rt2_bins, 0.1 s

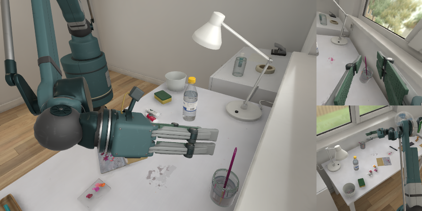R 492 -946 235, 95 8 -31, 19 -92 33, 55. Camera 361 -1244 542, 9 82 -56, 99 -14 -4

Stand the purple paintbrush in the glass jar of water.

1 128 128 128 128 128 128 169
